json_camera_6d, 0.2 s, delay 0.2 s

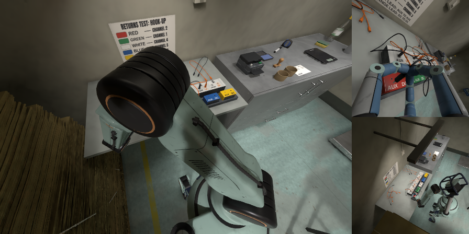R -141 -65 624, 32 -61 72, 93 8 -35, 0, tips 0 -11 134, 0 1 132, -9 4 132. Base. Camera 1503, 0 -53 -85
{"arm": {"position": [-0.141, -0.065, 0.624], "rotation": [-0.153, -0.784, -0.601, 0.934, 0.084, -0.347], "gripper": 0.000, "thumb": [0.000, -0.011, 0.134], "index": [0.000, 0.001, 0.132], "middle": [-0.009, 0.004, 0.132]}, "base": [0.000, 0.000, 0.000]}

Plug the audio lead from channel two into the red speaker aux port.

{"arm": {"position": [-0.140, -0.071, 0.644], "rotation": [-0.153, -0.784, -0.601, 0.934, 0.084, -0.347], "gripper": 0.009, "thumb": [0.000, 0.006, 0.120], "index": [-0.019, -0.011, 0.111], "middle": [0.011, -0.006, 0.114]}, "base": [0.000, 0.000, 0.000]}
